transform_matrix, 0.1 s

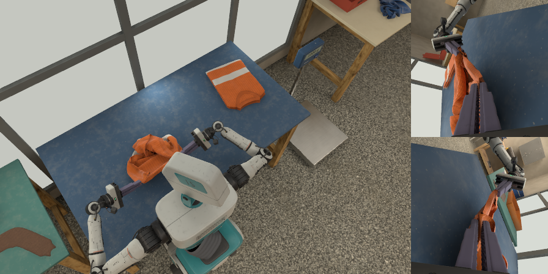R 375 -134 114, 2 95 -30, 52 25 82, 7. L 373 135 110, 6 -95 -30, -53 23 -82, 3. Base. Camera -295 249 1684, 38 -31 -87, -60 -80 3
right matrix: -0.854 0.520 0.017 0.375 0.172 0.251 0.953 -0.134 0.491 0.817 -0.304 0.114; gripper: 0.007
left matrix: -0.845 -0.532 0.058 0.373 -0.209 0.228 -0.951 0.135 0.492 -0.816 -0.304 0.110; gripper: 0.003
base: 0.000 0.000 0.000

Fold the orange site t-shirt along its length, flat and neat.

right matrix: -0.864 0.503 0.011 0.372 0.165 0.263 0.951 -0.134 0.475 0.823 -0.310 0.112
left matrix: -0.854 -0.517 0.055 0.369 -0.206 0.239 -0.949 0.135 0.478 -0.822 -0.311 0.108; gripper: 0.001
